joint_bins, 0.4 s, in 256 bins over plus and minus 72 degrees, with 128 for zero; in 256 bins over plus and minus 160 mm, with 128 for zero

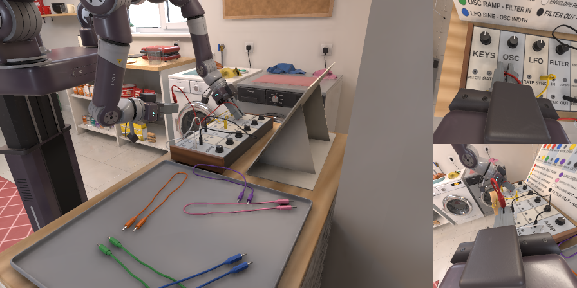R joints 0 43 63 93 -54 -90 -16, 378 -8 1023, 55 81 -20, 82 -57 0, 2. L joints 12 61 21 88 -45 -34 10, 566 206 932, 60 -28 -75, -43 -90 -1, 10. Torso joints 874. Base. Camera 655 -826 1286, -16 89 -42, 99 16 -3

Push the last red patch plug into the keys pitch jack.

128 128 128 128 128 128 128 0 128 125 128 130 128 128 129 1 128 128 128 128
